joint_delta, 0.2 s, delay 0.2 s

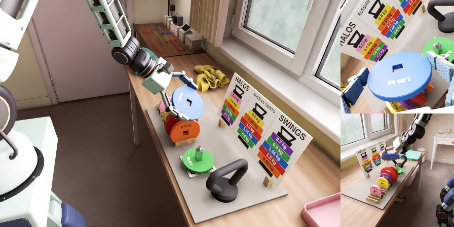R joints -52 40 -5 117 -93 37 -6, 516 267 958, 71 -17 -68, -51 -79 -33, 126. Torso joints 427. Base. Camera 251 -375 1421, 23 77 -59, 96 -28 2

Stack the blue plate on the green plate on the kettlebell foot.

R466554455595249620670486
